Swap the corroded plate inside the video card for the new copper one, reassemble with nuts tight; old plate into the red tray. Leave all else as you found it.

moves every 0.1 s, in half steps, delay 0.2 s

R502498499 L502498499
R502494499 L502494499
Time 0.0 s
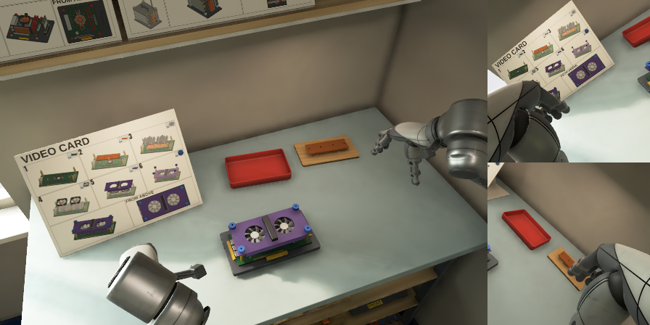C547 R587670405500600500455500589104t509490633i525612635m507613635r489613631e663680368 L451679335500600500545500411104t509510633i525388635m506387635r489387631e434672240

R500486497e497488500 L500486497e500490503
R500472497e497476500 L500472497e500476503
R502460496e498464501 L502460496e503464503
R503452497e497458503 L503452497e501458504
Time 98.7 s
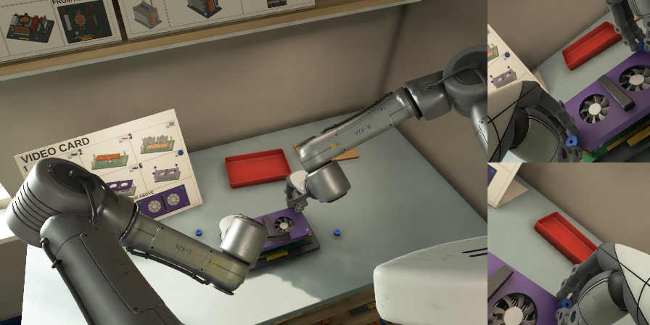C547 R530710406501600500459500591009t517538634i526562636m506564635r489546560e606601389 L493710374502600499542499409009t516462634i525436635m507438635r489453560e432608332

Ri500500499 L503498497500482503500t500501500
R500496497t500499500i500501499m500501499 Lt500501500i500498500m500500499
R499498496498514501500t499497500i499504500m500504500 L502496499500514500500t499504500i500496500m500497500
R499498496498556501500t499495500i499507499m500507500r500498504e498534510 L502498499500558500500t499505500i500493500m500493500r501501504
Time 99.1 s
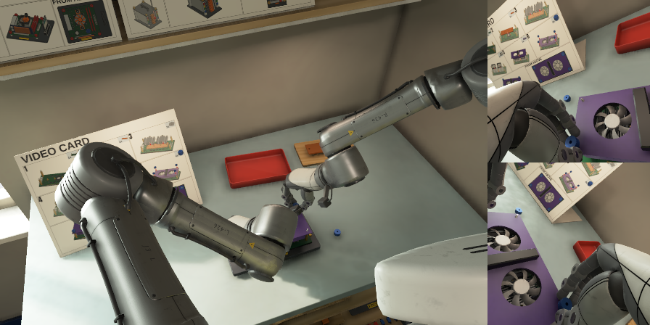C547 R531710407501600501421500561012t516537634i526564636m507565635r489546560e610596387 L493710374500600500579500439012t516464634i526435635m507436635r489454560e443610340

R497498497500596500500i499505500m500507501r500499506 L499498498500596500500i500495501m500493500r501502506e433488449
R496496498502614499500t499497500m500503500r500499507 L496498495502612499500r500502508e419486432
R493498498502618499500m500499500r500499506 L495498494502618499500t500501500i500501500m500499500r500501506e421486425
R493498498502618499500m500498500r500499505 L495500494500618497500m500501500r500500504e423494421
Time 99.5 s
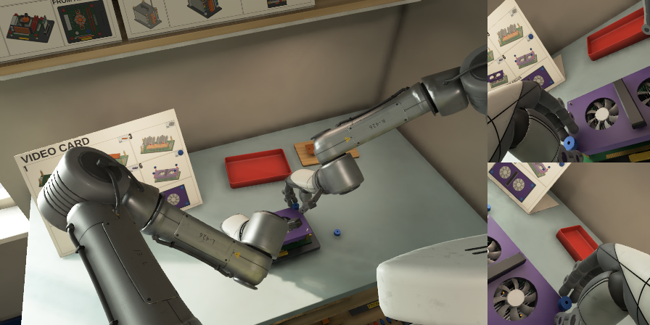C547 R531710406500600499450501587022t516533634i525570635m507572635r489545564e609601388 L494710374500600499549499413023t515468634i526429635m507429635r489456564e436608335

R499498498503618497500 L496498498500618497500r500500502e439498431
R499500498500618497500 L497498500500618497500r500500502
R500500500500618497500 L500496500499618496500r500500501
R502500499500618497500 L500498500497618497500
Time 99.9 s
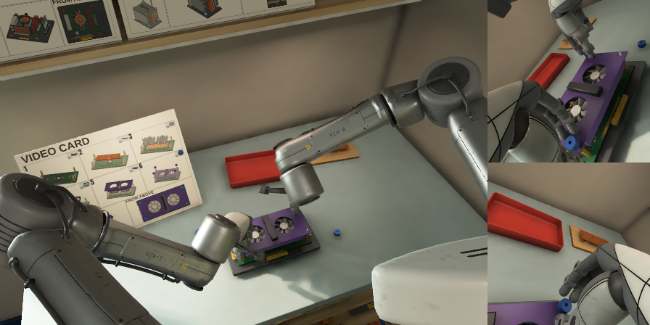C547 R530710407499600500537501593023t515531634i525571635m507571635r489544570e591609389 L493710374499600500463499407023t515469634i526430635m507429635r489456570e421605320

R500498500499618498500t500499500 L498496501499618498500e538494541
R501500502500618500500 L500496500499618498500
R503500500500618500500t500501500i501498500m500499500e472546494 L500498500497618500500t500498500i500501500m500501500e549534561
R504500499500618500500t501504500i501495500m500496500 L503498500497618500500t501495500i500504500m500504500e552552564
